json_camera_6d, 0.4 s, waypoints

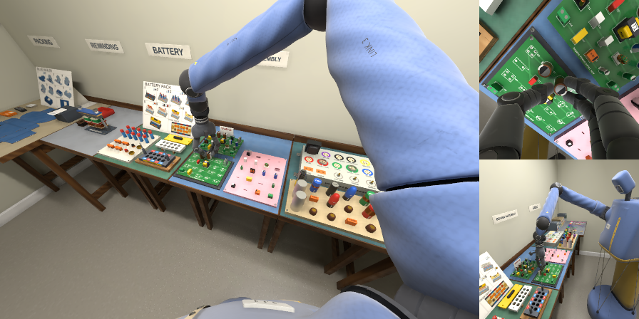R -163 -38 822, 1 73 69, 91 -30 30, 15, tips 0 -20 177, 15 18 178, -15 18 178. Base. Head -7 43. Camera 1425, 0 -73 -69
{"arm": {"position": [-0.163, -0.038, 0.822], "rotation": [-0.424, -0.618, 0.662, 0.906, -0.296, 0.303], "gripper": 0.015, "thumb": [0.000, -0.020, 0.177], "index": [0.015, 0.018, 0.178], "middle": [-0.015, 0.018, 0.178]}, "base": [0.000, 0.000, 0.000], "head": [-0.125, 0.750]}

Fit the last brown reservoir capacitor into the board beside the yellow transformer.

{"arm": {"position": [-0.163, -0.033, 0.825], "rotation": [-0.432, -0.618, 0.657, 0.902, -0.295, 0.315], "gripper": 0.000, "thumb": [0.000, -0.016, 0.175], "index": [0.015, 0.015, 0.177], "middle": [-0.015, 0.015, 0.177]}, "base": [0.000, 0.000, 0.000], "head": [-0.123, 0.750]}
